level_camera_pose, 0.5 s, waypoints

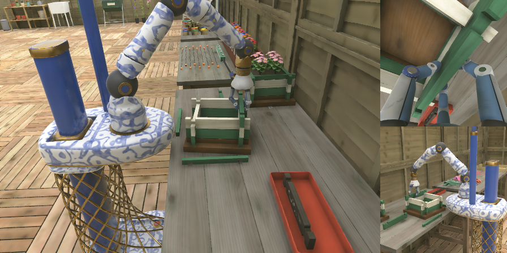R 198 514 1064, -1 100 0, 99 1 -14, 30, tips 0 -13 147, 20 14 146, -28 15 147. Base. Camera 661, -3 49 87, 100 5 0
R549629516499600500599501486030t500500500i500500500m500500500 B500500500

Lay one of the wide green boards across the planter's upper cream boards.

R549628516499600500599501486050t500490498i509505500m488507500 B500501500
